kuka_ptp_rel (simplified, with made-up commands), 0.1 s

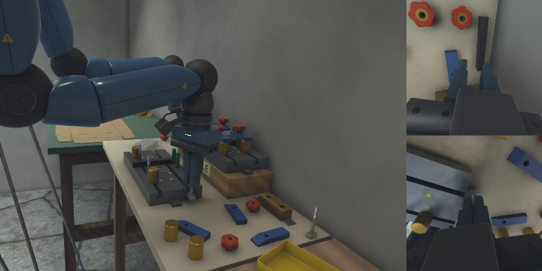R joints -9 -4 105 0 -101 -20, 409 -161 775, 0 0 -100, 49 -87 0, 6. L joints 4 12 87 1 -81 77, 575 248 784, 30 0 -95, 94 -15 30, 23. Torso joints 671. Base. Camera 141 -702 1046, 45 85 -27, 89 -45 8

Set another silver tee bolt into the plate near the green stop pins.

R: GRIP(0.0)
L: PTP_REL {A1 0.49, A2 1.12, A3 -2.72, A4 0.24, A5 2.15, A6 1.71}
